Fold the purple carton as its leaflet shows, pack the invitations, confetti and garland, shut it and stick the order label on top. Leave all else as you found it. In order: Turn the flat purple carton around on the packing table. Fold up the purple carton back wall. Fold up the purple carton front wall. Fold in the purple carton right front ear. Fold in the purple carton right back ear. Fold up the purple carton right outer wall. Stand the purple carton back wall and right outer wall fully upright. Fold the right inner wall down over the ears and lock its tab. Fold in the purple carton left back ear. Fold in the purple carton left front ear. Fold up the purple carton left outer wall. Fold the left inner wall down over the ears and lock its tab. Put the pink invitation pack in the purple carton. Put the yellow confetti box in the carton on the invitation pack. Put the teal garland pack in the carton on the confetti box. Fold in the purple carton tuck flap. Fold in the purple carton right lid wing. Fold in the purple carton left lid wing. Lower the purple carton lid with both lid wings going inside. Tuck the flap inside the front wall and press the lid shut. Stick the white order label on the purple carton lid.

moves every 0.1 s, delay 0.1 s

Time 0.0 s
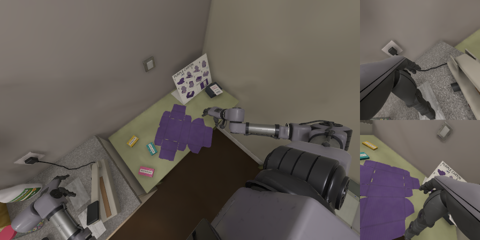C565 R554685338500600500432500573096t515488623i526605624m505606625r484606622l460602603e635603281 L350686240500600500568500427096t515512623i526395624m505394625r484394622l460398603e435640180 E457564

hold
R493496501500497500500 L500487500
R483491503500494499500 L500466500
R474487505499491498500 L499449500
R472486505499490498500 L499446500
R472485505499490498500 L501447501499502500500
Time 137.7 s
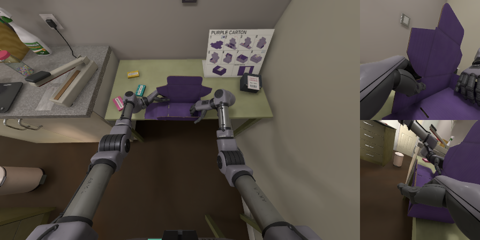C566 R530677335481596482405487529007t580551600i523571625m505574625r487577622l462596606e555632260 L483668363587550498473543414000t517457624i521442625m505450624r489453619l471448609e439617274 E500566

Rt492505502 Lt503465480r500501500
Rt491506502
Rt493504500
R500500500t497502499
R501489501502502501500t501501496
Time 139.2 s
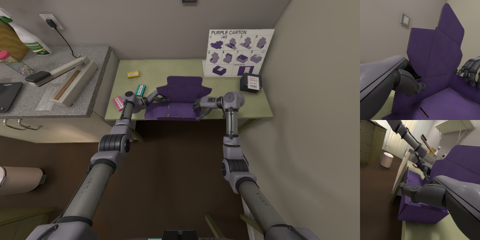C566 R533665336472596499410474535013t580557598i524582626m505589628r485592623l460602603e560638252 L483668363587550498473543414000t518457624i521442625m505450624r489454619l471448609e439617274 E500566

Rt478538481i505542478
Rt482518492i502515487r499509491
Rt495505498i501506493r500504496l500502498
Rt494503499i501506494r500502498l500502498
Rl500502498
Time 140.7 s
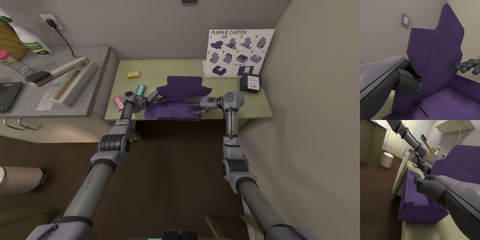C566 R533665336472596499410474535045t563588585i530643597m505653602r480645598l456623585e560638253 L483668363587550498473543414000t518457624i521442625m505450624r489454619l471448609e439617274 E500566

Rt507480511
Rt505480511
Rt501485509
Rt499492505
R500502499
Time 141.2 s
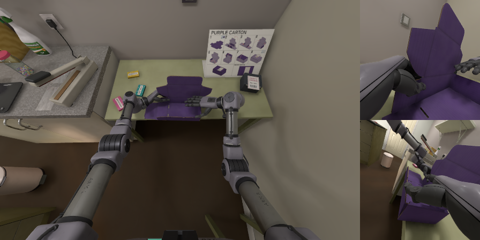C566 R533665336472596499410474535072t570561600i530643597m505653602r480645598l456623585e560638253 L483668363587550498473543414000t518457624i521442625m505450624r489454619l471448609e439617274 E500566

R500518495500500502500
R501536491500500504500
R501536491
R501522496
R500513500
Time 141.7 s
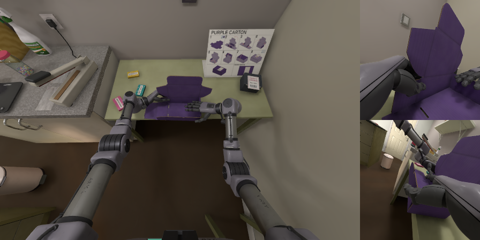C566 R533676333469595498411471535073t569560601i530643597m505653602r480645598l456623585e561640249 L483668363587550498473543414000t518457624i521442625m505450624r489454619l471448609e439617274 E500566

R500511501
R500508499
hold
R501505498498500500500
hold
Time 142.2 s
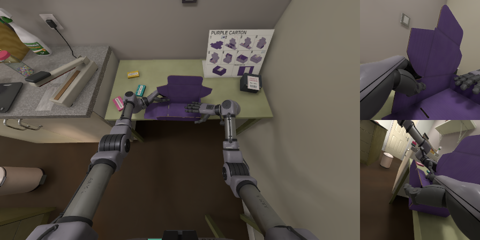C566 R533679334469595501411470534073t569560601i530643597m505653602r480645598l455624583e561640248 L483668363587550498473543414000t518457624i521442625m505450623r489454619l471448609e439617274 E500566

Rt492505500
Rt482513496
Rt483512496
Rt489508497
R500505498t492506497
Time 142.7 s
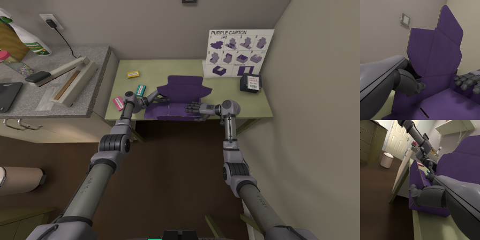C566 R533679334469595501411470534064t554569600i530643597m505653602r480645598l455624583e562640248 L483668363587550498473543414000t518457624i521442625m505450623r489454619l471448609e439617274 E500566

Rt491508495
Rt491507495
hold
Rt494507495l500498502
Rt496507494l500498502
hold
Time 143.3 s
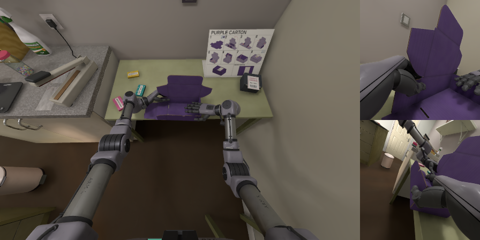C566 R533679333469595501410470533063t549570601i530643597m505653602r480645598l455624583e561640248 L483668363587550498473543414000t518457624i521442625m505450624r489454619l471448609e439617274 E500566

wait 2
R501509500
R501513500
R501517499t497507494l501498503
R500519498t497507494
R500519496
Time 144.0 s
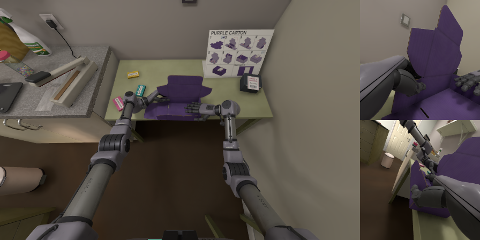C566 R533679334469595503410469532062t551571599i530643597m505653602r480645598l455624583e562640248 L483668363587550498473543414000t518457624i521442625m505450624r489454619l471448609e439617274 E500566

Rt495505496
Rt494505497
Rt493504498
hold
R501516495
hold
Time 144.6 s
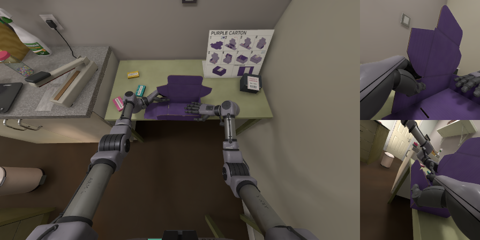C566 R532680334468595504410469531060t550573598i530643597m505653602r480645598l455625581e561640248 L483668363587550498473543414000t518457624i521442625m505450624r489454619l471448609e439617274 E500566

R501515495
R501508495
R501502496
R501501497
Rt499506494
Rt500507492
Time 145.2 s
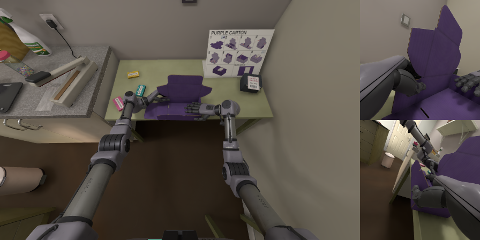C566 R533679334469595501410470532061t548572599i530643597m505653602r480645598l455624584e561640249 L483668363587550498473543414000t518457624i521442625m505450624r489454619l471448609e439617274 E500566

Rt501507492
R501504497497501501500t500504495 L500501497
R502504496497500501500t498502499 L499502494500499500500
R503504494497498501500t495500502 L499502489500497500500t504465480m500508496r500499500
R504504493497497500500 L498501485500496500500
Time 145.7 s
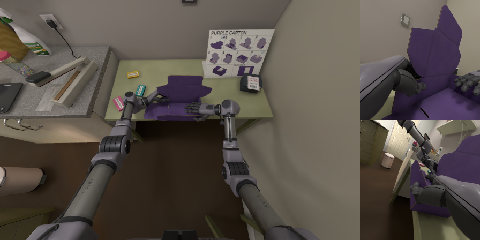C566 R532679334469595500410471533057t551576594i530643597m505653602r480645598l456623585e561640249 L483668363587550498473543414000t518457624i521442625m505450624r489454619l471448609e439620271 E500566

R504505493498497500500 L499500485501496500500
R504505495 L501501490
L503501494500499499500
hold
L503502497
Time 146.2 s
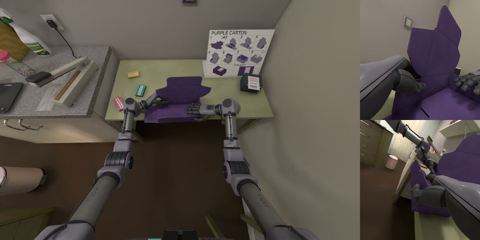C566 R533679333469595498409471528058t548575596i530643597m505653602r480645598l456623585e562639250 L482667359586550504478543412000t518457624i521442625m505450624r489453619l471448609e439633259 E500566

Rt499501499 L503502497
R503504496498501500500
R504498491
R504491488
R502484493
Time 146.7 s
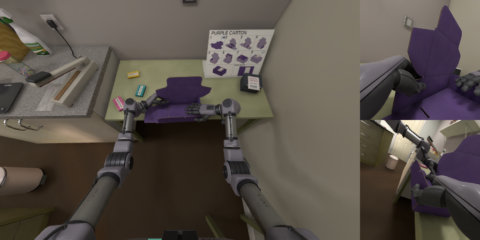C566 R533678332469595497408471528058t547575596i530643597m505653602r480645598l456622585e562640249 L482668358587550504479543412000t518457624i521442625m505450624r489453619l471448609e439633259 E500566

R500479504499500501500
R499477511500499501500
R500479510500498500500
R500487505
hold
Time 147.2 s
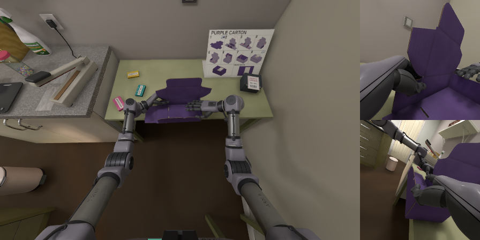C566 R534669333469595496408471528057t547576595i530643597m505653602r480645598l456621587e563638251 L482668358587550503479543412000t518457624i521442625m505450624r489453619l471448609e439633259 E500566

hold
hold
hold
Rt509511494l500502498
Rt511521486
Rt507525480
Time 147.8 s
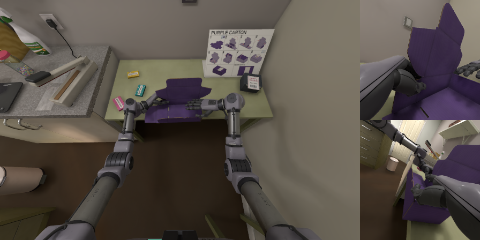C566 R534667333469595496408471527055t549578594i530643597m505653602r480645598l456622586e563638252 L482668358587550503479543412000t518457624i521442625m505450624r489453619l471448609e439633259 E500566

Rt497518485l500501498
Rt496508493
Rt499503498
Rt500501499l500501499
Rt499501499 Lt502465480r500501500
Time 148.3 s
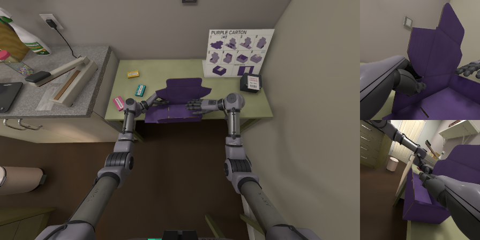C566 R534667333469595496408471527030t556603575i530643597m505653602r480645598l456621587e563638252 L482668358587550503479543412000t518457624i521442625m505450624r489453619l471448609e439633259 E500566

Rl500502498
R496501503501497498500l500502498 Lt501481492i499512496m500504498
R490501508503492495500 Lt501500500i500501500m500501500r500499500
R485502511504488492500 Li500499500m500499500l500499500
R485504511504487490500 Lt500500499r500498500
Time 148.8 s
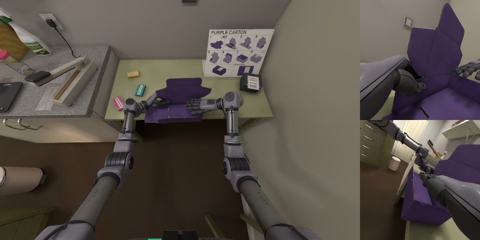C566 R532668334472596496406474522029t555604574i530643597m505653602r480645598l456623585e560636255 L482668358587550503479543412000t518458624i521441625m505449624r489454619l471448609e439633259 E500566

R488509509503489487500 Lt499499499i500499500m500499500r500498500l500498500
R493515506501492485500 Lt499500499i500499500m500498500r500498500l500498500
R497520503500496483500 Lt499504500i500495500m500494500r499494500l499495500
R500523501500498482500 Lt498511500i501490500m500490501r499491501l498492500
R500523500500499486500 Lt498514500i501488500m500487501r499486502l498488500
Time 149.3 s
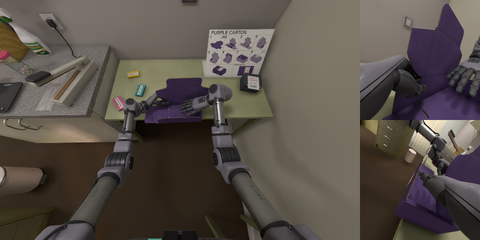C566 R528674338496600496400496505029t555604574i530643597m505653602r480645598l456623585e548629263 L482668358587550503478543412003t518461624i522438625m505446624r489450619l470445609e439633259 E500566

R500522500500500493500 Lt498514500i501488500m500487501r499484502
R501517500 L491499499t498512500i501490500m500488500r499489501l497488500
R501509499 L475497497t499508500i501493500m500491500r499489501l498489500
L461495495i500497500r499492500
Rm500498503 L457494494499499501500
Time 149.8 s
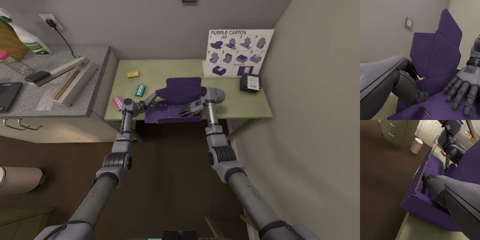C566 R529683339508600496400508505031t555604574i530643597m505656599r480645598l456623585e544627263 L478667358587550503478543413040t515479624i523422625m505427625r487431621l467428609e436633258 E500566

Rm500498503 L463495491496497502500t500501500i500502500
R500502499m500497504 L473497486491494505500r500499500
L483498482487491506500i500503500
L490497481485489507500i500503500
L494497481485489507500
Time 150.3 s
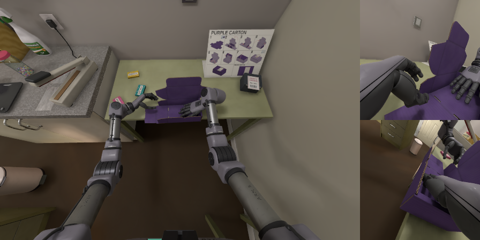C566 R529683339507600497400507505030t555604574i530643597m505655600r480645598l456623585e545628263 L461665352583556504483532407042t515481624i523423625m505425625r487425621l466424609e427638248 E500566

Rm500496504 L496497482485489507500
Rm500496505 L495497483485489507500
Rm500495505 L495497483486489507500
Rm500495506 L496498486488491506500
hold
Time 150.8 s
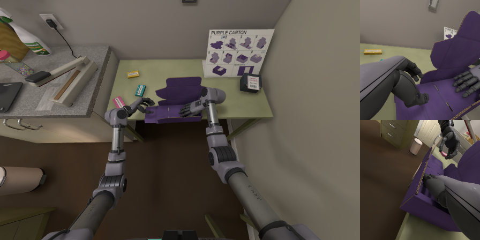C566 R529683339507600497400507505030t555604574i530643597m505655600r480645598l456623585e545628263 L458664343574567504500506400041t515481624i523425625m505425625r487425621l466424609e431645236 E500566

Rm500495506 L500501498498499501500
Rm500494506 L500500500
Rm500494506
Rm500494506 L500500500t500502500i500497500m500499500
Lt499515501i502482498m500489500r500496500l500499500
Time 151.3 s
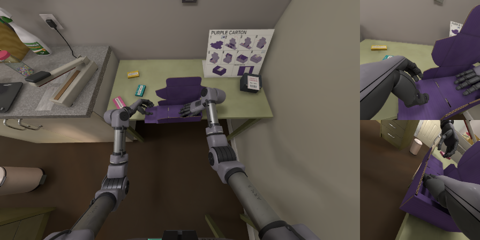C566 R529683339507600497400507505030t555604574i530643597m505654601r480645598l456623585e545628263 L457664341572569503504500400041t515481624i523425625m505425625r487425621l466424609e433646235 E500566

Rm500494507 Lt499535497i504464493m500473497r499485500l498489499
Lt500547488i505456486m500456489r497464494l494472492
Lt501540483i504464483m500455482r495451483l492463483
Lt501524485i502479487r496462483l492465476
Li501489491m500485489l496481485
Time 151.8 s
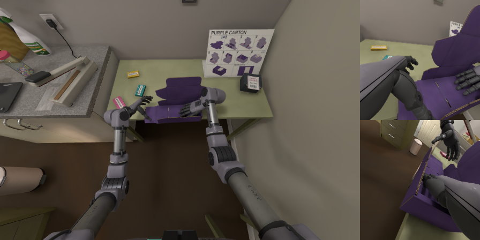C566 R528683339507600497400507505030t555604574i530643597m505654601r480645598l456623585e545628263 L457664341572569503504500400096t516524617i528375610m505375612r483381612l459391598e433646235 E500566

Lm500495496r499491493l498491491
Lt500503496i500498498m500498498l499496494
Rm500493507
R501504499 L506502499500500501500
R501507499 L517506499500500503500l500499500
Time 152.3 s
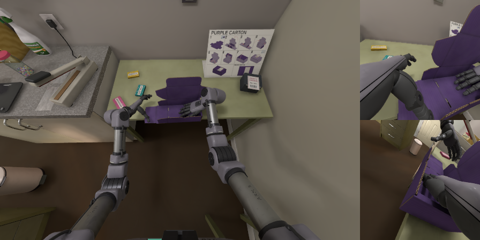C566 R528683339507600497400507505029t555604574i530643597m505654602r480645598l456623585e545628263 L457664341572569503504500400096t515538607i529368604m505367605r481367602l455375582e433646235 E500566

R502510498 L527510498500500504500l500501501
R502511498m500493508 L530511498499500505500l500500501
R500511498 L522509498499499504500
Rt502500500 L511504499
Rm500490511 L502501499500500501500
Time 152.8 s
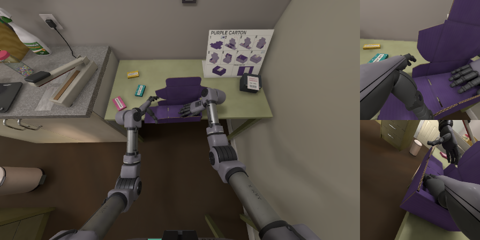C566 R528684339505600498400505504031t555604574i530643597m505656599r480645597l456623585e546627264 L469669341567574503505500400096t515538607i529368604m505367605r481367602l455375582e446647235 E500566

Rt499500500m500489512
Rt499500501 Ll500500499
Rm500489512
Rm500488512
Rm500488513 L497500499l500500501
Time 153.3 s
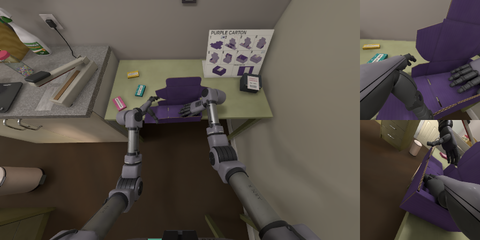C566 R528684339504600498400504504031t556604575i530643597m505655600r480645597l456623585e546628263 L469669341567574503505500400096t515538607i529368604m505367605r481367602l455375581e448647235 E500566

Rt501500500 Ll500501502
Rm500488513 Ll500500501
hold
Rm500487513 Ll500499499
Rt500500499 Li500502502m500502502r500502502l500501502
Rt499501500m500486513 Lt500497502i499505505m500505505r501505505l501504505
Rm500487513 L500500500t500493505i499508508m500508508r501509508l502507508
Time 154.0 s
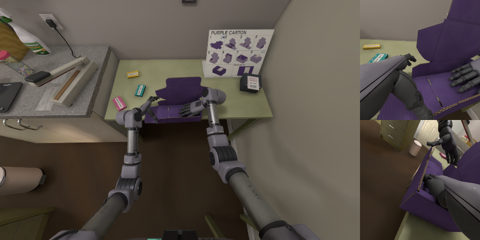C566 R528684339504600498400504504030t556604574i530643597m505655601r480645597l456623585e546628263 L469669341567574503505500400096t515538607i529368605m505367605r481367602l455375582e447647235 E500566

Rm500486513 L501500500t500492508i499510509m500510509r501510509l502508509
Lt500489509i499511509m500511509r501511509l502509509
Rm500486514 L501501499t500489507i499511508m500511508r501511508l502508508
L501501499t500490505i499507504m500511507r501511507l502509507
Rm500486514 Lt500504498i500500499m500511507r501511506l502509507
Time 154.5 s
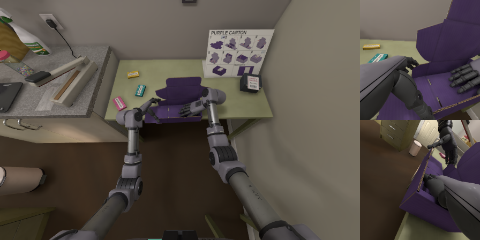C566 R528684339504600498400504504030t555604574i530643597m505654601r480645597l456623585e546628263 L469668341567574503505500400096t515526616i527381617m505382619r483382615l458387595e448647235 E500566

L502501499m500511504r501511505l502509506
L502501499t500501500i500504502m500502500r500503502l501504502
Rm500485515 Lt500483508i499513506m500504500
L501501499t500466511i499521507m500508500
Lt500464510i499520505m500512501l500499500
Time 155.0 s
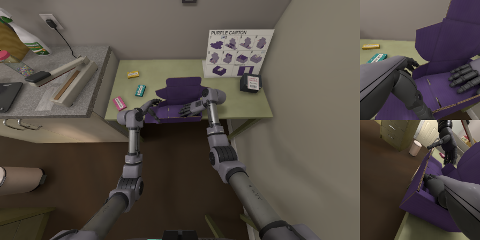C566 R528684339504600498400504504030t555604574i530643597m505654601r480645597l456623585e546628263 L470669341567574503505500400096t515524618i527388620m505391623r484393621l460398602e448647235 E500566

L502501499t500472505i499521505m500514501r500501500
Lt501462500i498533502m500522500r500504501l501503502
L501501499t501469498r501507501l501506503
L501501499t501479496m500512499r501510500l502507504
Lt502474487i498524495m500524499r501511500l502508504
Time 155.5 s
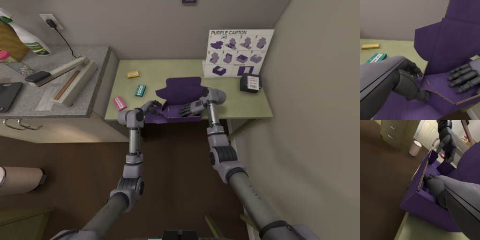C566 R528684339503600498400504504030t555604574i530643597m505654601r480645597l456623585e546628263 L471669341567574503505500400036t515473627i523425626m505418624r484396622l461400604e449647235 E500566

L501500499t501493494i499515497r501511500l502509504
Rm500485514 L501500499t501499498i500501500m500508501r501510500l502510503
L501500499t499521506i501485503m500490502r502521500l504517503
Rm500484514 L501500500t499520505i502483503m500490501r501515500l504517501
Rm500484515 Lt499519503i502481502m500491500l502509500
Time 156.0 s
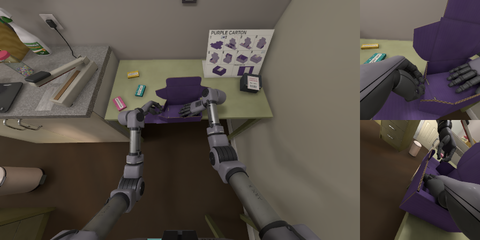C566 R528684339503600498400503504029t555604574i530643597m505654601r480645597l456623585e546628263 L471669341567574503505500400011t516462622i522439624m505434625r486416622l464416610e450647235 E500566

Lt499514501i502484500m500493500r500498500l500498499
L500501499t500512500i502483498m500490500r499493500l498492499
R500500499500500500500 L500500499t500512500i502484498m500489500r499490500l498490500
Lt500511500i501487498m500491500r499491500l498492500
L500500499
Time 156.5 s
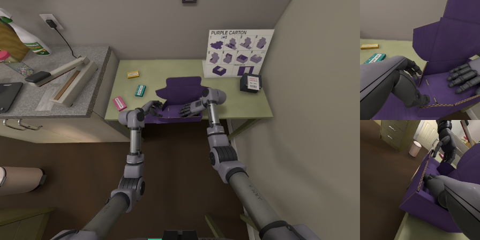C566 R528683339501600499400501503028t555604574i530643597m505651605r480645598l456623585e547628263 L472669341567574503505500400058t515487625i524410624m505418625r486418622l465418609e450647235 E500566

R501504499m500488510 Li500498500
Rm500489509 Li499507502
Rm500490508 Li499510502
Rm500491508 Li499510502
Rm500492507 L501502499i499508501
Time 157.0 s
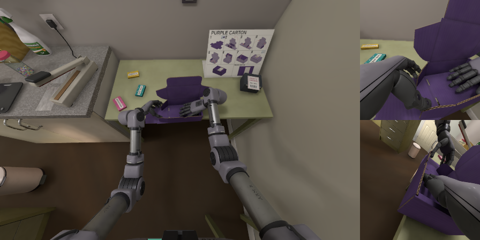C566 R528683340501600499400501503026t555604574i530643597m505648608r480645598l456623585e547628263 L472669341567574503505500400068t515494625i525407625m505413625r486413622l464413609e450647235 E500566

Rm500493506 L504503499t500499500i499506500
Rm500493506 L510503498501500498500
Rm500494505 L515502498502500496500
Rm500495504 L517502498503500495500
Rm500496504 L517501499503501495500
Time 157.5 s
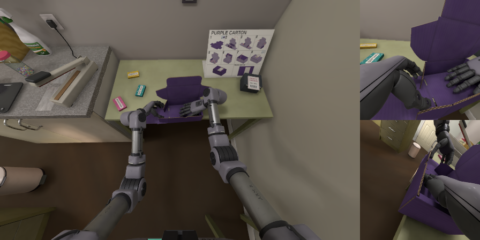C566 R528683340501600499400501503027t555604574i530643597m505649606r480645598l456623585e547628263 L475669341569572504505501400063t515493625i524416625m505413625r486413622l464413609e452647234 E500566

Rm500497503 L517501500503501495500i500499500
Rm500498503 L518501500503500496500t500500499i500498500
Rm500497503 L517501500502501497500i500498500
Rm500498503 L517501501i500498500
Rm500498502 L516500503500502497500i500498500
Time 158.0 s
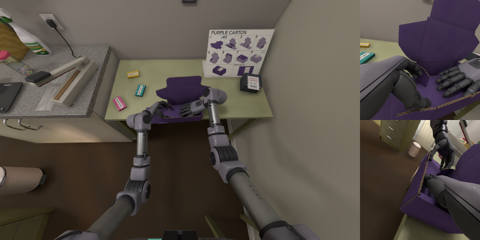C566 R528683339502600499400502503028t555604574i530643597m505651604r480645598l456623585e547628264 L484670341574567507504505400063t515492624i524416625m505413625r486413622l464413609e457647232 E500566

L514500502499501496500i500497500
Rm500497503 L508501501499501497500t500500501
Rm500498502 L503501500i500499500
hold
Rm500499501 L499500500500500500500
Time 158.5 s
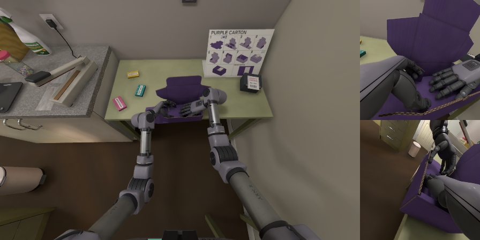C566 R528683339502600499400502504028t555604574i530643597m505652604r480645598l456623585e547628263 L489670342577564505503505400065t515493624i524413625m505414625r486413622l464413609e460646234 E500566

Lm500498500
hold
L500500500
Rm500499501
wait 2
Lm500498500
